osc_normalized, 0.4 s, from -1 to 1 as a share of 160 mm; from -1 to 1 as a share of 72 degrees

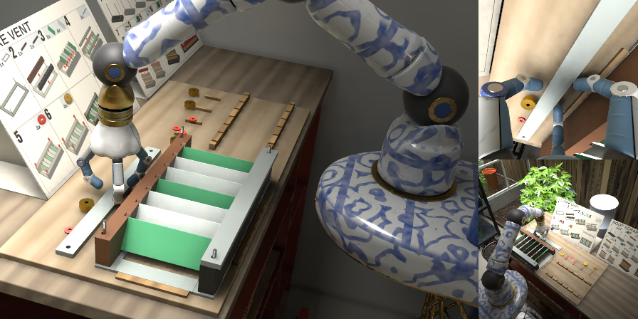R 585 185 29, 0 1 -100, -100 0 0, 51, tips 0 -34 135, 29 17 135, -29 16 135. Camera 147 1092 707, 19 -84 -51, -96 -28 9

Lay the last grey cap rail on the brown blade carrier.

[-0.039, 0.002, 0.002, 0.000, 0.000, 0.000, 0.27, 0.000, 0.000, 0.000, 0.000, 0.000, 0.000, 0.000, 0.000, 0.000]
